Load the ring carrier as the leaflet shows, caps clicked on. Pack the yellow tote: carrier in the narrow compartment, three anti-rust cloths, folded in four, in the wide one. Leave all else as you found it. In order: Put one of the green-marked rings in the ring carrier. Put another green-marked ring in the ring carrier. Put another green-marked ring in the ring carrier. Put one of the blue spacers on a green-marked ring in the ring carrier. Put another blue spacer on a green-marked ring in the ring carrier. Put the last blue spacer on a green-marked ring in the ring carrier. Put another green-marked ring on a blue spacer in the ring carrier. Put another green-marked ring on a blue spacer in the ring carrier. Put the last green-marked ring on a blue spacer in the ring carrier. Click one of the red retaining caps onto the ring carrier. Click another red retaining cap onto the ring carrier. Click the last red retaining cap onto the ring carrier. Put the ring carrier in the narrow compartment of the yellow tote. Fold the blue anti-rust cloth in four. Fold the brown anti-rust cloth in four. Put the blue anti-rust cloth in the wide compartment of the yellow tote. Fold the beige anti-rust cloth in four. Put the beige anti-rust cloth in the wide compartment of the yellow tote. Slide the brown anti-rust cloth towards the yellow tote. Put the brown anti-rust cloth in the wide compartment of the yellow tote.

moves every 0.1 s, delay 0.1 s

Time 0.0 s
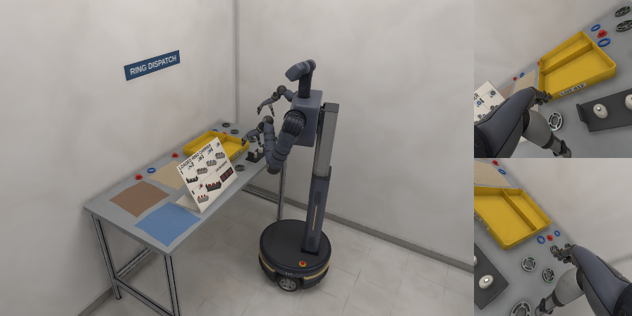C531 R556759836500600500404500529096t515488623i521606624m504606625r487607622l472604602e647750816 L527777747500600500596500471096t515512623i521394624m504394625r487393622l472396602e557776676

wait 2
Li501500500r500511501l500502501
Li502500500m501500500r500542494l502524507
Li502500500m502500500r502563467l506554496
Lr503550448l507560468
Ll505538455
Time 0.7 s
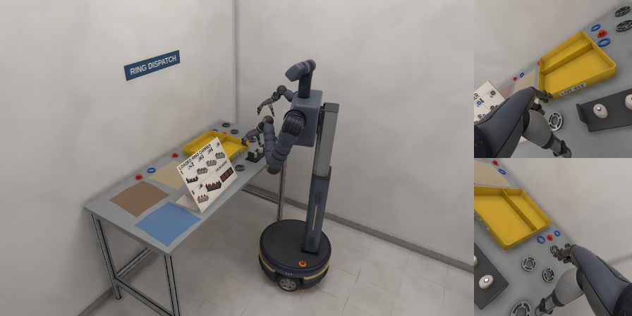C531 R556759835500600500404500529096t515488623i521606624m504606625r487607622l472604602e647750816 L527777747500600500596500471096t515512623i523395624m505394625r488438613l474424609e557776676

Ll501511465
Ll500500486
Lt500499500i500502501m500501500r500499495l500499494
L497502498500501500500t500495501i500508501m500505500e494500495
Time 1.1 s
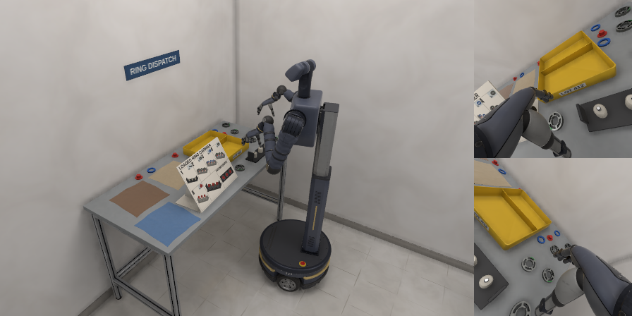C531 R556759835500600500404500529096t515488623i521606624m504606625r487607622l472604602e647750816 L527777747500600500596500471096t515512623i523394624m506394625r490461570l478462563e557776676

L491505494500503500500e484499486
L483511489500506500500t500492501m500505500e480499475
L474517483500509500500i501502500m500505500
L468521479500512500500t500498500i501501500m500501500
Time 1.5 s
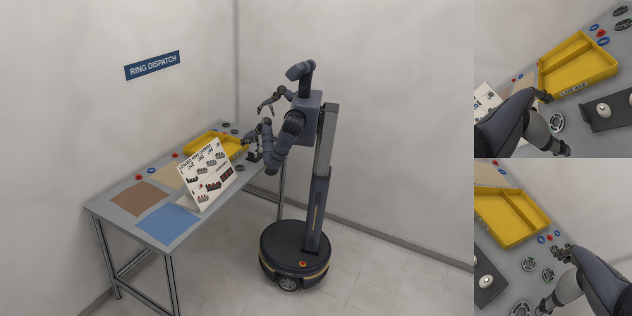C531 R556759836500600500404500529096t515488623i521606624m504606625r487607622l472604602e647750816 L523779745500600500594500466091t515506624i523403625m506399625r490460566l479461560e552776670

L464524476501513500500t500492501i500505500m500504500r500500499l500499499
L469528480501513500500t500499500i500501500m500502500r499500500l500499500
L479533486501513500500t500501500i500499500r499500500e501499466
L490531493500510500500r500500501
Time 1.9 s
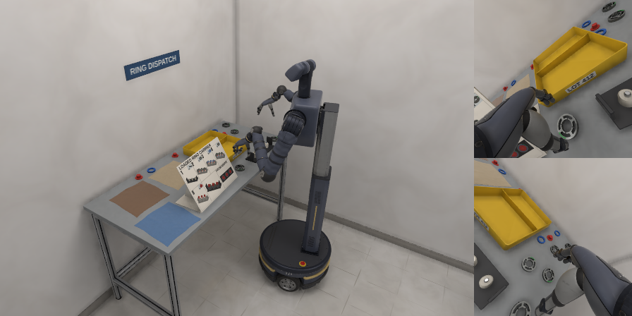C531 R556759835500600500404500529096t515488623i521606624m504606625r487607622l472604602e647750816 L509789736500600500586500449080t515499625i524406625m506403625r490460566l478461559e547775652

L497524498500507500500r501500500
L500513500
L501505500
hold
